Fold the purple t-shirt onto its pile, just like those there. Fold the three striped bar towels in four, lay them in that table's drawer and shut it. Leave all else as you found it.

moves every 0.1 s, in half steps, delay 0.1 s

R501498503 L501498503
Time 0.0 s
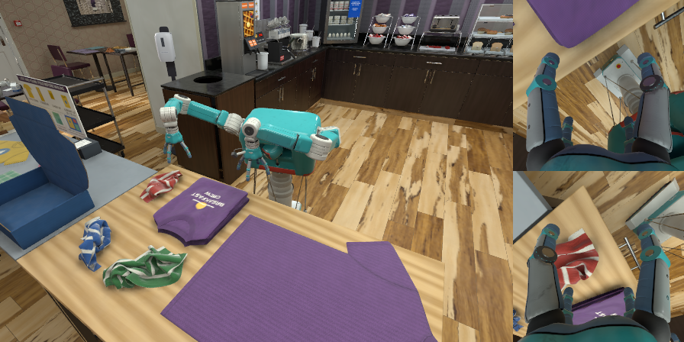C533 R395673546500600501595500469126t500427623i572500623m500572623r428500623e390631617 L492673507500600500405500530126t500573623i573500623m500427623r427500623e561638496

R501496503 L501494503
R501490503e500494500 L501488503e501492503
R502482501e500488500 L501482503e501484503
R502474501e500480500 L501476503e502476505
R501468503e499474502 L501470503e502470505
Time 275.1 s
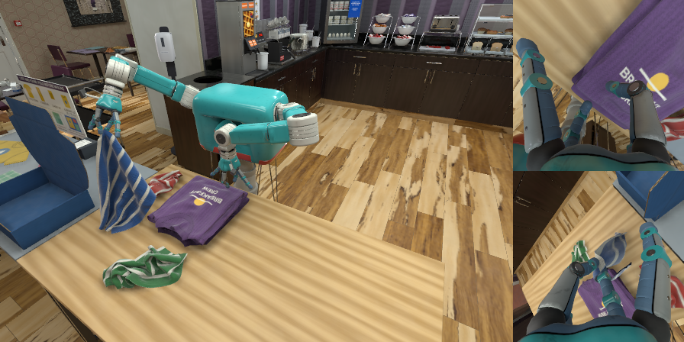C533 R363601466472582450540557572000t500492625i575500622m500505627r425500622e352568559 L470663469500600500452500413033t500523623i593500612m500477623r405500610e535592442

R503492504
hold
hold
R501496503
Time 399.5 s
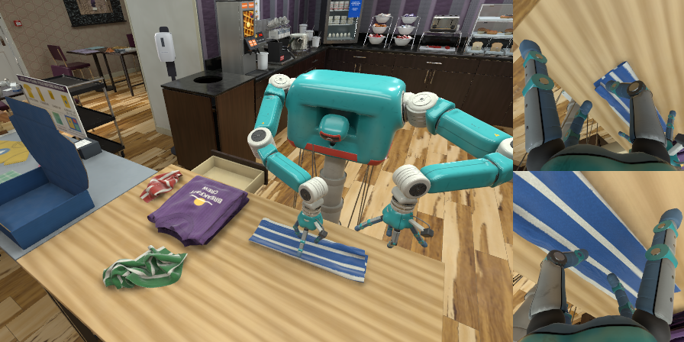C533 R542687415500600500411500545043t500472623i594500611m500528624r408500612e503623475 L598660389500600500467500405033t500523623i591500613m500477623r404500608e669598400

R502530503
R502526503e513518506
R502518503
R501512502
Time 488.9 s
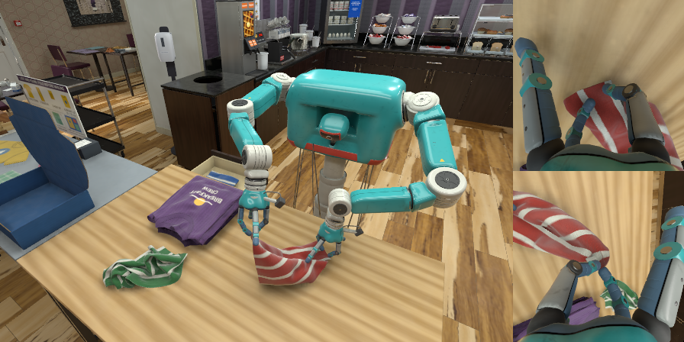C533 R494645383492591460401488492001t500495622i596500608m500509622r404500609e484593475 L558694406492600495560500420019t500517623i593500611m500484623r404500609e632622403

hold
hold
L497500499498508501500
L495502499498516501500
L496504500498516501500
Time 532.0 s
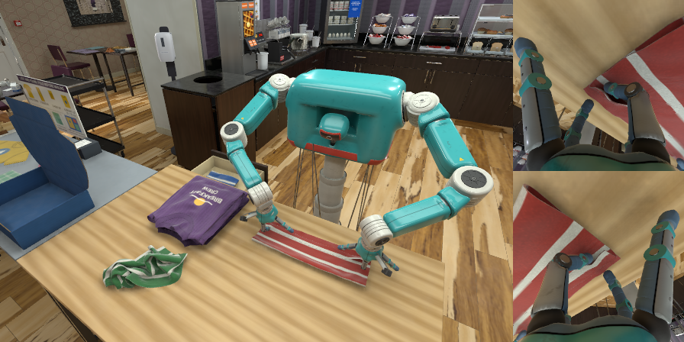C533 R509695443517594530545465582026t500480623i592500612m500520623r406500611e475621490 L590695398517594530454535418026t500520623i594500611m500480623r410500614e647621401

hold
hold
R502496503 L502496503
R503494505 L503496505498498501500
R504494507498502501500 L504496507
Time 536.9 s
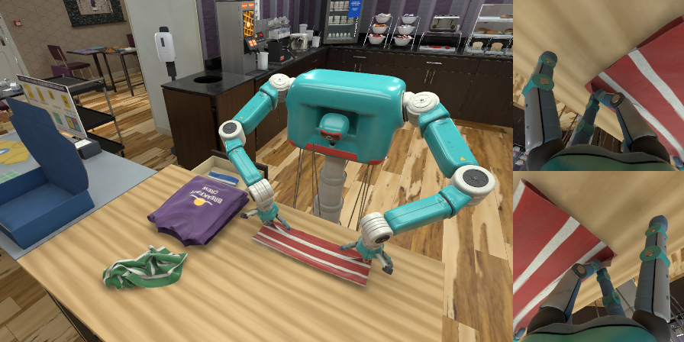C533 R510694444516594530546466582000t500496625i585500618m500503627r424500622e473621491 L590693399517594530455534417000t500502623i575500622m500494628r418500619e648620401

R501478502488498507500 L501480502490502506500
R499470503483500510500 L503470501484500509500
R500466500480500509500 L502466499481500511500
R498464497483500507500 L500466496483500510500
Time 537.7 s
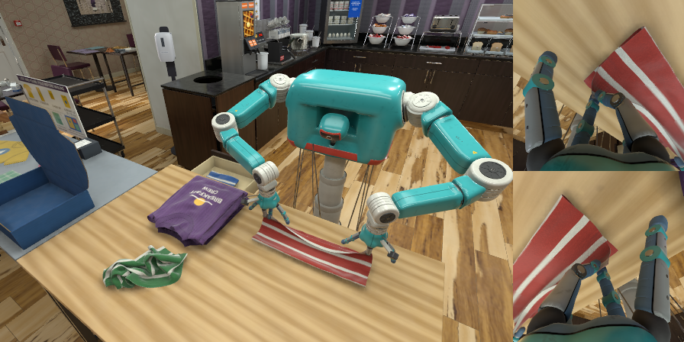C533 R508682441505599509548489587000t500496624i585500618m500503627r424500622e466612495 L589682395506599510452512413000t500502623i575500622m500494628r418500619e656613399

R490470483491500505500 L490470483490500506500
R489472481493500504500 L491472480493500504500
R489474481495500503500 L489474481495500503500
R488474479495500503500 L489474481494500501500
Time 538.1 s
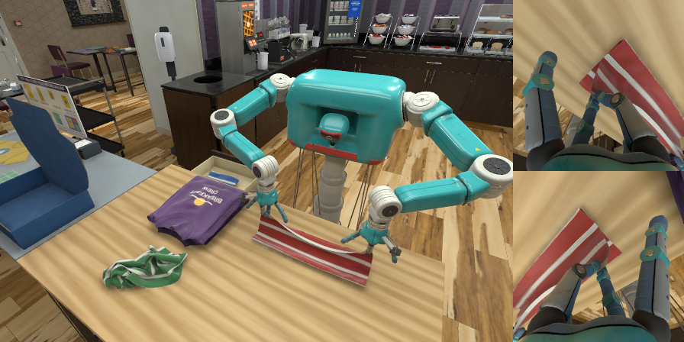C533 R505676436502600504548495588000t500496624i585500618m500504627r424500622e465609494 L586676391502600505452505413000t500502623i575500622m500494628r418500619e655610399

R488474479495500503500 L488474479494500501500
R489478481497500502500 L489478481497500502500
R492482482497500502500 L490482483497500502500
R494484485497500502500 L493484483497500502500
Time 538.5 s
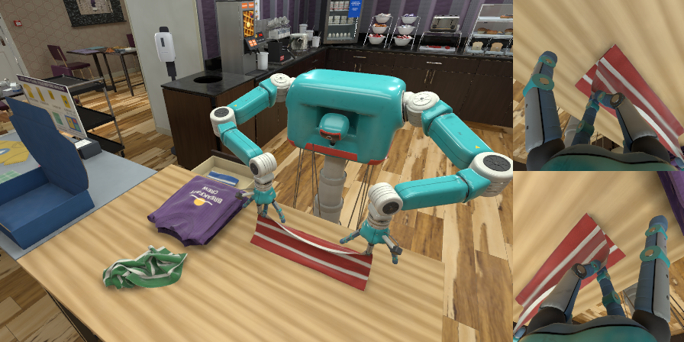C533 R503672432500600501548499588000t500496624i585500618m500504627r424500622e466606492 L584672386501600501452502412000t500501623i575500622m500494628r417500619e653608398

R495488491 L496488489
R498494497498500501500 L498494497
R500496500
hold
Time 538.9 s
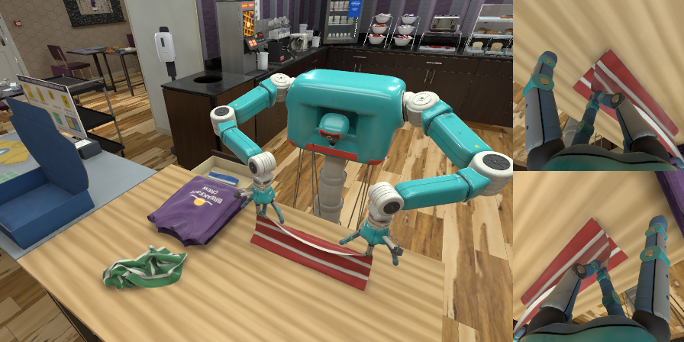C533 R502671430500600500548500588000t500496624i585500618m500504627r424500622e466606492 L583671385501600501452501412000t500501623i575500622m500494628r417500619e653607398

hold
hold
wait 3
R501496506497500502500 L505494504495500503500
R503494512491502505500 L508492509490500506500
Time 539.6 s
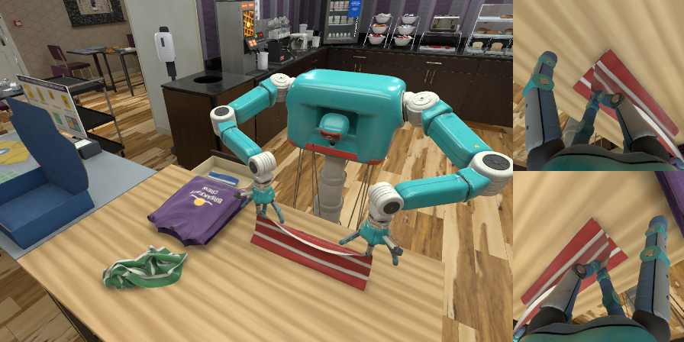C533 R502671430499600499548501588000t500496624i585500618m500504627r424500622e466605492 L583671385500600499452499412000t500501623i575500622m500494628r417500619e654607398

R506492518486502508500 L512492516486500508500
R509494520483500507500 L512494521484500509500
R508498521485500506500 L513498518484500509500
R509500520490500506500 L511502519488500507500
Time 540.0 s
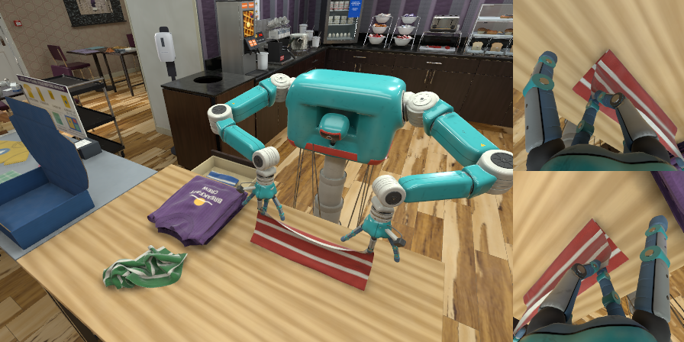C533 R503670434494599488548513587000t500496624i585500618m500504627r424500622e462605496 L585670388494599488452487413000t500501623i575500622m500494628r417500619e660606399

R508502518490500506500 L511504519490500506500
R510504517490500506500 L510504517490500506500
R508506518490500506500 L510506517490500506500
R507508517491500505500 L509508516491500505500
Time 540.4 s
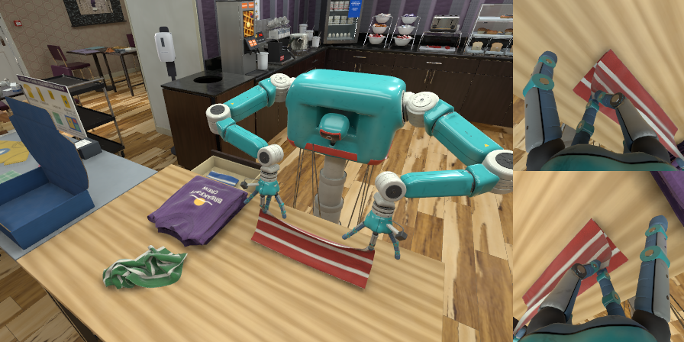C533 R505671438490598481547522585000t500496624i585500618m500504627r424500622e461606499 L587672391489597480453478415000t500501623i575500622m500494628r417500619e664608400

R505508513493500504500 L507506512493500504500
R505506509 L504504507
R503502505498500501500 L502502503498502501500
hold
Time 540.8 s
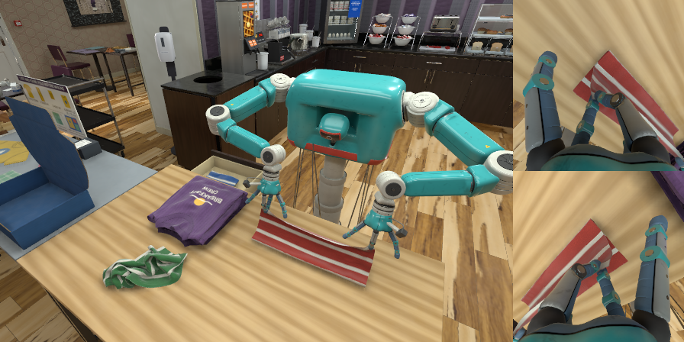C533 R506673439488597477547526585000t500496624i585500618m500504627r424500622e460608500 L588673393487597477453474416000t500501623i575500622m500494628r417500619e666609401

hold
hold
hold
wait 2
R504500507498500501500 L504500507498498501500
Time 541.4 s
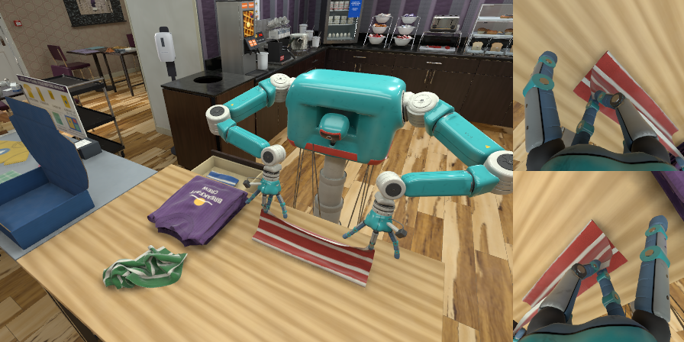C533 R506673439488597477547526585000t500496624i585500618m500504627r424500622e460608500 L588673393487597477453474416000t500501623i575500622m500494628r417500619e666609401

R507506512497500502500 L507506512
R507512517 L509512516497500502500
R508516518497502502500 L510514517497500502500
R510516517 L510516517497500502500
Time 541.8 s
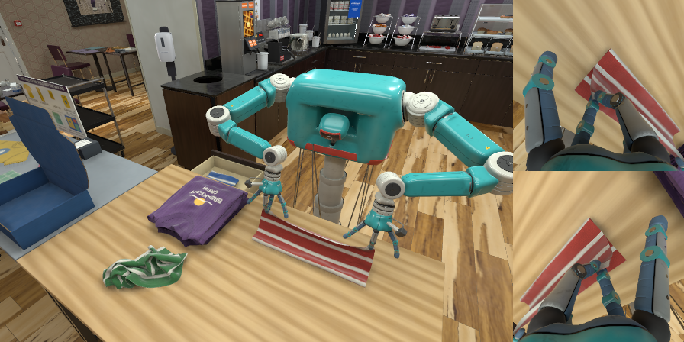C533 R507676442487596475547528584000t500496624i585500618m500504627r424500622e460610501 L590676395486596475454472416000t500501623i575500622m500494628r417500619e668611402

R510516517497500502500 L510518517497500502500
R508518518496500505500 L509518516497500502500
R507520517 L509518516497500502500
R508520514497500502500 L508520514497500502500e505508504
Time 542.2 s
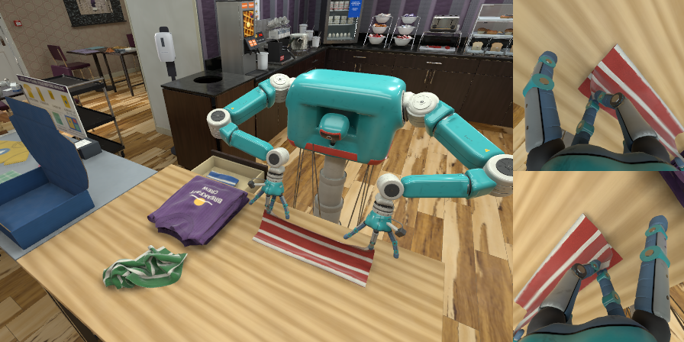C533 R509680446485595473546531583000t500496624i585500618m500504627r424500622e461613502 L592680399485595473454469417000t500501623i575500622m500494628r417500619e669614403

R508520514 L508520514497500502500
R507522512497500502500 L507520512
R507522512 L507522512498500501500
R507522512497500502500 L506522510497500502500
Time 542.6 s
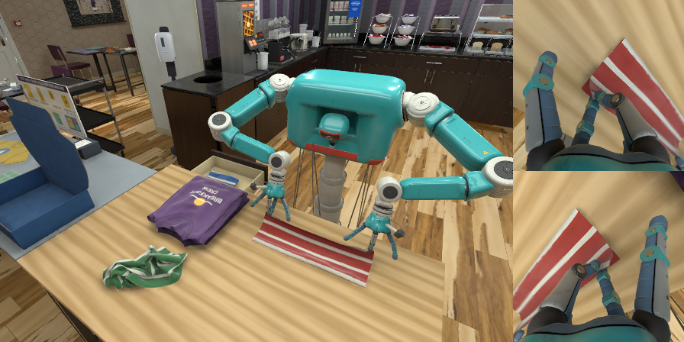C533 R511686448484594471546533582000t500496624i585500618m500504627r424500622e461617503 L593686401484594471454467417000t500501623i575500622m500494628r417500619e670616405

R506522510 L506522510497500502500
R503524510 L506522510
R502524508e504510502 L505524509
R504522507 L502522508
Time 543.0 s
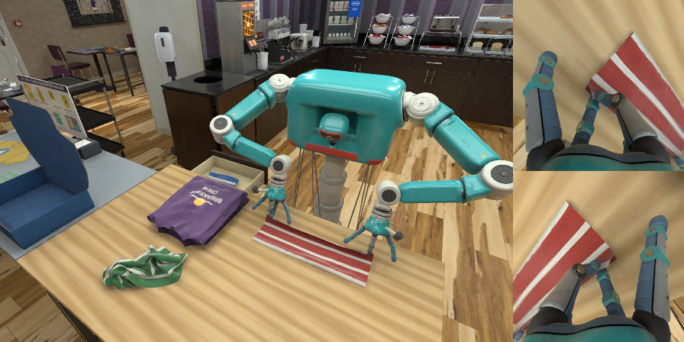C533 R511691450483594470546534582000t500496624i585500618m500504627r424500622e462620504 L594691403483594470455466418000t500501623i575500622m500494628r417500619e671620406

R503518505 L503518505
R503514505 L502514503
R502508503 L502510503
R501504502
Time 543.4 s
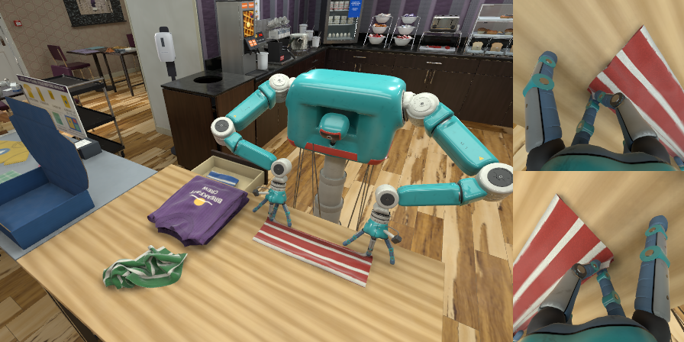C533 R512695451483594470546534582000t500496624i585500618m500504627r424500622e463623504 L594694403483594470455465418000t500501622i575500622m500494628r417500619e671622407

hold
hold
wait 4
R498486497502500499500 L501492497503498498500
R495472491507500496500 L498480492507498496500
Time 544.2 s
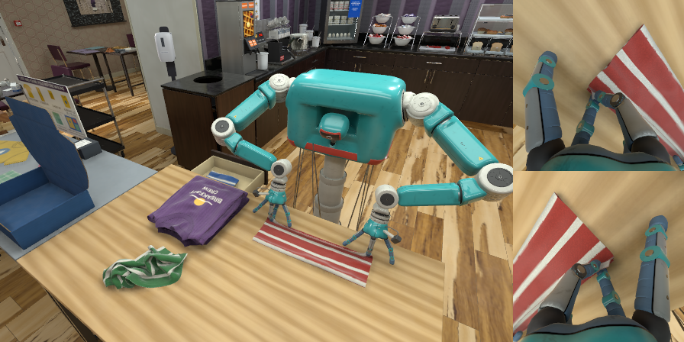C533 R512695451483594470546534582000t500496624i585500618m500504627r424500622e463622504 L594694404483594470455465418000t500501622i575500622m500494628r417500619e671622407

R492462486510500494500 L493468483509500492500
R489458481512500493500 L491460480511500491500
R487458478512500493500 L490458478514500492500
R487460478512498493500 L489460477514500492500
